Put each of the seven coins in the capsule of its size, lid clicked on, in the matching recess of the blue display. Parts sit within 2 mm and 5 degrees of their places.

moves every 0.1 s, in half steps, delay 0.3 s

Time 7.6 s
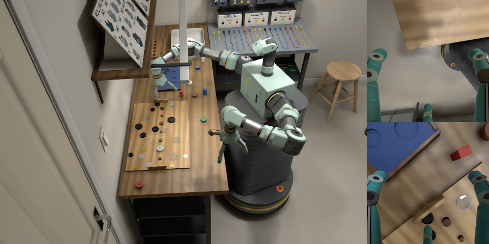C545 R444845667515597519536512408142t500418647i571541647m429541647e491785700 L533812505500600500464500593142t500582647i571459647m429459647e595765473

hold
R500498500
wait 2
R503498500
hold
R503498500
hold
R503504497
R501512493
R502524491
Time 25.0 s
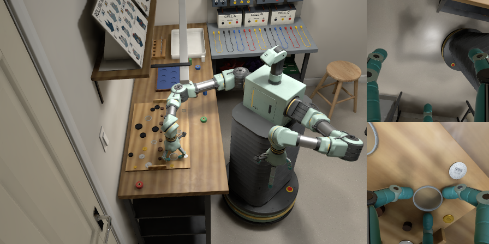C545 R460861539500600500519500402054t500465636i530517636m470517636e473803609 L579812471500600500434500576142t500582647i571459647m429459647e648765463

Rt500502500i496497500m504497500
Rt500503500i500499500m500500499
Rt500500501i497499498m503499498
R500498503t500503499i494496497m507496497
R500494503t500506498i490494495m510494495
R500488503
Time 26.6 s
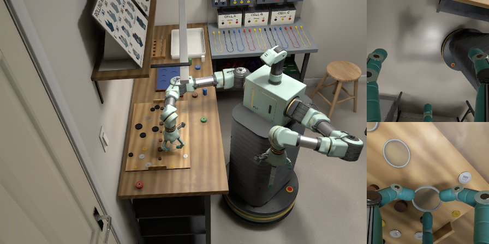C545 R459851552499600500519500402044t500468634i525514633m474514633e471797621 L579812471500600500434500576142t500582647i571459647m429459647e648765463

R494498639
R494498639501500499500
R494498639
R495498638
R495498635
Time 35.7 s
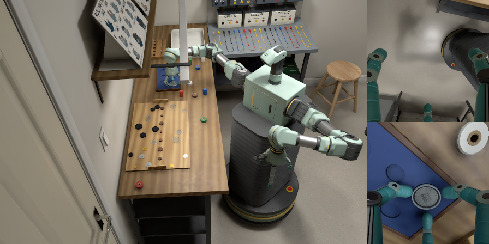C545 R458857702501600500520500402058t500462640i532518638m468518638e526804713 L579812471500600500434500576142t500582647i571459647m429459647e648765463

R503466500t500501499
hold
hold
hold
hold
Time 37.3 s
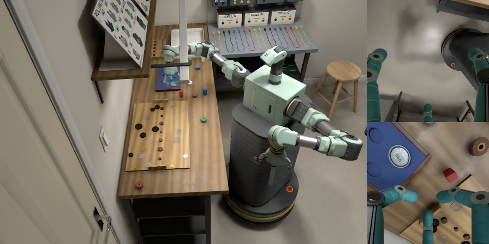C545 R458838676500600501523501403033t500474633i520512633m479512633e518797709 L579812471500600500434500575142t500582647i571459647m429459647e648765463

R503496350499494501500
R502496351
R504496351499496501500e419482417
R504498351500496500500e420478410
R503496350499494499500
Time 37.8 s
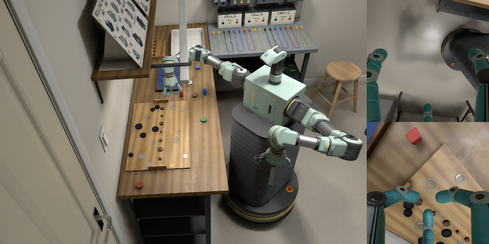C545 R458838646501600501527500404030t500477633i520511632m480512633e503797699 L579812471500600500434500576142t500582647i571459647m429459647e648765463

R502496351
R502496351499494501500
R504498351
R503496350499496501500
R503496350499496501500
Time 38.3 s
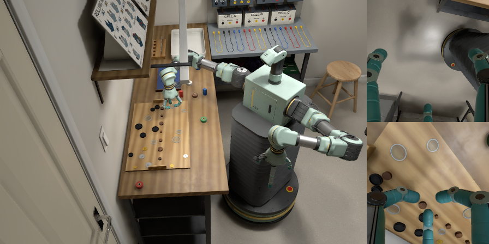C545 R458838617501600501530500405030t500477633i520511632m480512633e487793682 L579812471500600500434500575142t500582647i571459647m429459647e648765463

R502496351497496500500
R502498351499494501500
R502498351
R503498350499494501500
R503496350
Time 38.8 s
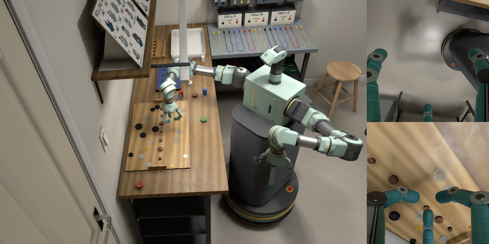C545 R458838587500600500533500405030t500477633i520511632m480512633e475791657 L579812471500600500434500575142t500582647i571459647m429459647e648765463

R503498353499494501500
R503500353
R502506354499494501500
R502516354
R502538362499496501500
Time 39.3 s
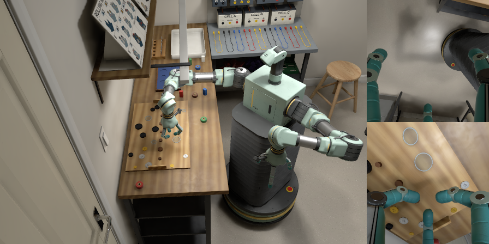C545 R458838557500600500536500407030t500477633i520511632m480512633e471790628 L579812471500600500434500575142t500582647i571459647m429459647e648765463

R503558377499496501500
R502574408499496501500
R501576442499494501500
R500556473
R500532492
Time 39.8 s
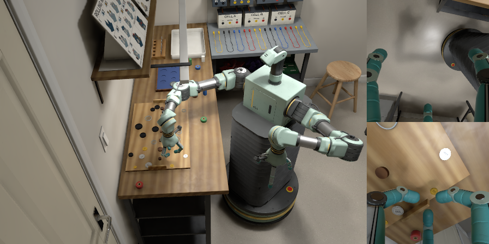C545 R458843531500600500538500408030t500477633i520511632m480512633e476791599 L579812471500600500434500575142t500582647i571459647m429459647e648765463

hold
hold
R502498504
hold
hold
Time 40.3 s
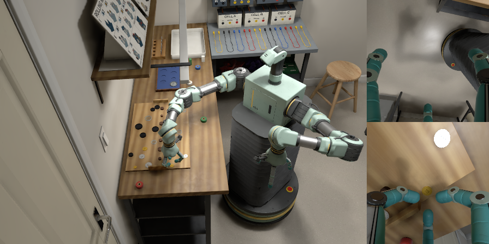C545 R458853524500600500541500409030t500477633i520511632m480512633e479797591 L579812471500600500434500576142t500582647i571459647m429459647e648765463

R499518504
R497536503
R497546503
R500540503
R500530503
R502524504
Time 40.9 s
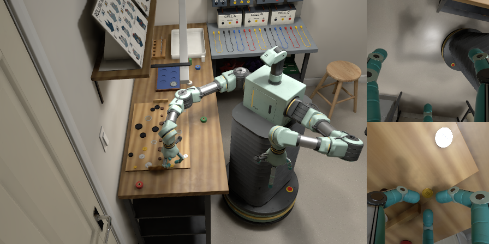C545 R458855524500600500541500409030t500477633i520511632m480512633e479799591 L579812471500600500434500575142t500582647i571459647m429459647e648765463

hold
hold
hold
R500500503t500504500i496498500m503497500
Rm504497500
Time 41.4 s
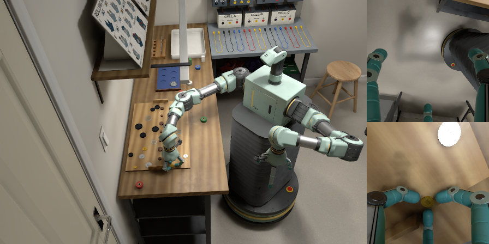C545 R458862524500600500541500409030t500477633i520511632m480512633e479803591 L579812471500600500434500576142t500582647i571459647m429459647e648765463

Rt500504500i496498500m504497500
Rt500504500i496498500m504498500
Ri496498500m504498500
Rt500504500i496498500m504498500
Rt500504500i498499500m502499500
Rt500500499i499500499m501500499
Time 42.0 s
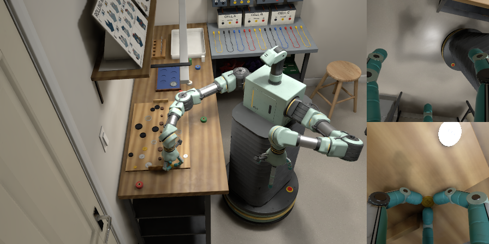C545 R458862524500600500541500409020t500482633i516509632m485509632e479803591 L579812471500600500434500576142t500582647i571459647m429459647e648765463

Rt500502498i496498497m504498497
Rt500503497i494496496m506496496
Ri494497497
R502492504
R500480506
R498458514500504500500
R494440527500506500500
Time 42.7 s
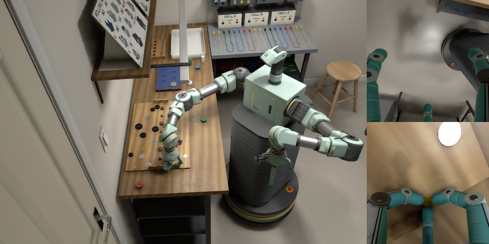C545 R458862524500600500541500409016t500484632i514508632m486508632e479803591 L579812471500600500434500575142t500582647i571459647m429459647e648765463

R485436559500508500500
R477446592500508500500
R468464619499508499500
R465482635499508499500
R464492639499508499500
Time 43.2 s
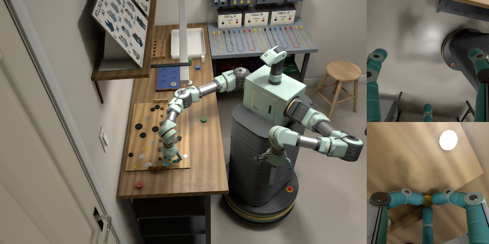C545 R457857526499600500539500408016t500484632i514508633m486508633e478799595 L579812471500600500434500576142t500582647i571459647m429459647e648765463

R464496639501510499500
R465496638501510499500
R464498637501510499500
R462498638500508500500
R464498639500508500500
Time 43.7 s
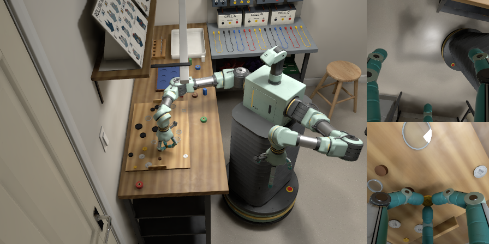C545 R450851552500600499533499406016t500484632i514508633m486508633e471797619 L579812471500600500434500576142t500582647i571459647m429459647e648765463

R464498639500508500500
R465498638501508499500
R465498638501508499500
R465498638501508499500
R465498638501510501500
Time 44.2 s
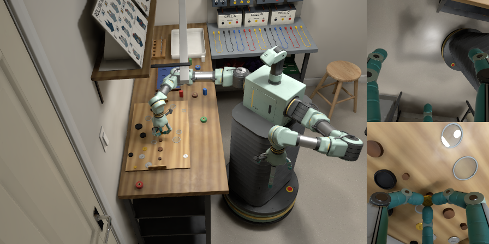C545 R442851579500600499527499404016t500484632i514508633m486508633e472797643 L579812471500600500434500575142t500582647i571459647m429459647e648765463

R464496637501510501500
R464496637501510501500
R464496637500508500500
R465498638500508500500
R465498635500508500500
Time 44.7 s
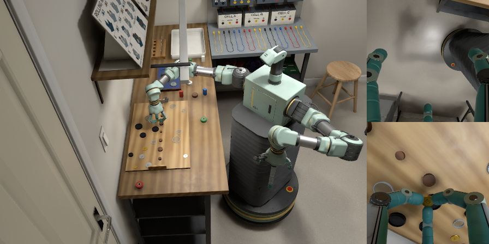C545 R435851603500600500522500403016t500484632i514508633m486508633e477797662 L579812471500600500434500576142t500582647i571459647m429459647e648765463

R470502621500508500500
R477506598501508501500
R487506563
R495502533501504501500
hold
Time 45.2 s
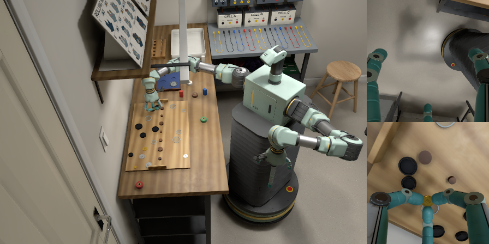C545 R427851630500600499517499401016t500484632i514508633m486508633e483796675 L579812471500600500434500576142t500582647i571459647m429459647e648765463

hold
hold
R500514497
R498528496
R497536495
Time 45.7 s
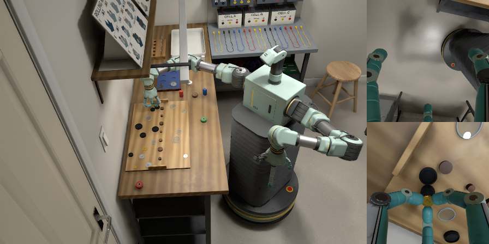C545 R425853641500600500513500401016t500484632i514508633m486508633e485797678 L579812471500600500434500575142t500582647i571459647m429459647e648765463

R498532496
R500524497
R503516500
R503508500
hold
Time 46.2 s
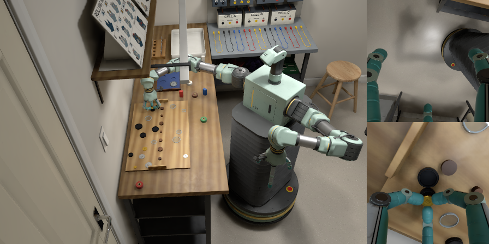C545 R424858640500600500513500401016t500484632i514508633m486508633e484798677 L579812471500600500434500576142t500582647i571459647m429459647e648765463

hold
hold
Rt500502499i497498498m503499498
R503496500t500501500i499500500m501500500
Rt500498500i501501500m499501500
R503494500t500497500i503502500m497502500
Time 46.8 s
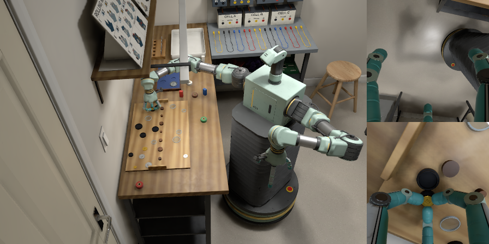C545 R424860640500600500513500401016t500484632i514508633m486507633e484799677 L579812471500600500434500576142t500582647i571459647m429459647e648765463

R503492500t500495500i504502500m496502500
R503490500t500492500i508504500m492504500
R503484500t500492500i508505500m492505500
R503476497
R504462487
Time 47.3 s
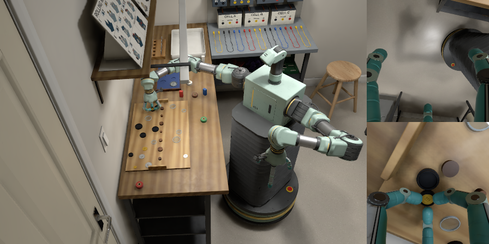C545 R424860640500600500513500401022t500480633i516509633m484509633e484799677 L579812471500600500434500575142t500582647i571459647m429459647e648765463

R505452467500502500500
R508454434
R510464405500504500500
R512480382
R513488372500504500500
